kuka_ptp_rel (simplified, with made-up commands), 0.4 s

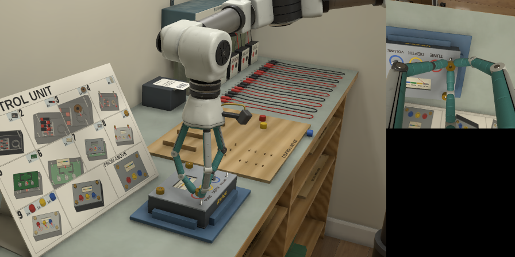R joints 80 -14 -95 64 -98 83 -167, 414 278 90, -1 0 -100, 40 92 0, 12, tips 0 -12 199, 12 6 199, -11 6 199. Torso joints 459. Base. Camera 45 1179 616, 37 -85 -37, -91 -41 5

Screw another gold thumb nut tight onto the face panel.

PTP_REL {A1 0.13, A2 -0.23, A3 -0.29, A4 -0.18, A5 -0.25, A6 0.19, A7 0.10}
GRIP(0.0)
